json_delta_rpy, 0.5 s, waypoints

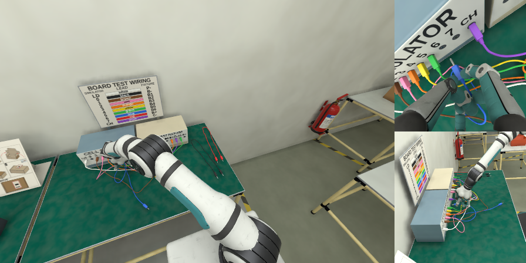R 740 399 938, 50 1 -87, -87 -2 -50, 39, tips 0 28 100, 11 -1 143, 16 22 109, -16 22 108, -12 -2 144. Base. Camera 22 163 1731, 69 -24 -68, -32 -95 0

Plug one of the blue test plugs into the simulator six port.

{"arm": {"position": {"x": 20.3, "y": 3.0, "z": -1.5}, "rotation": {"roll": 0.0, "pitch": -1.3, "yaw": 0.0}, "thumb": {"thumb_x": 0.0, "thumb_y": 0.6, "thumb_z": -0.1}, "index": {"index_x": -11.6, "index_y": 1.6, "index_z": -7.2}, "middle": {"middle_x": -0.4, "middle_y": -0.1, "middle_z": 0.4}, "ring": {"ring_x": 0.4, "ring_y": 0.2, "ring_z": -0.3}, "little": {"little_x": 12.3, "little_y": 0.8, "little_z": -7.3}}}
